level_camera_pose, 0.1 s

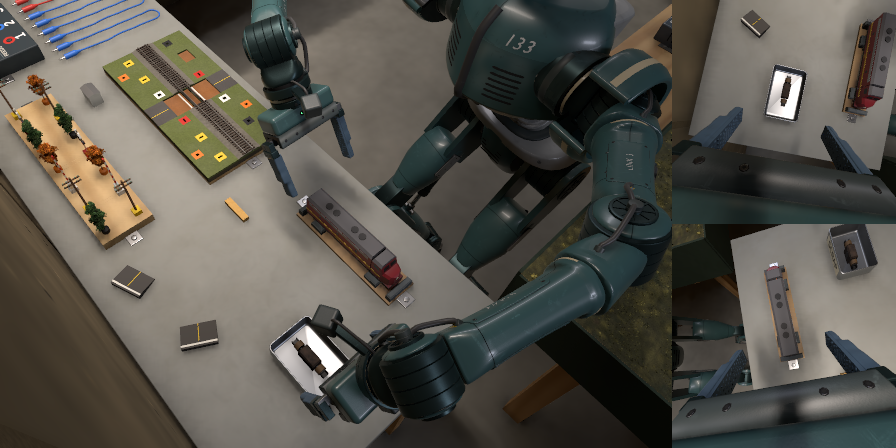R -3 653 519, 34 87 -36, -74 0 -67, 110. L 36 651 197, -28 91 30, 74 0 67, 110. Camera 789, 3 84 54, 100 -4 0
R499663380534587464426500433110 L509663299472591530574500567110

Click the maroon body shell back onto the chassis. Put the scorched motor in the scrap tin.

done
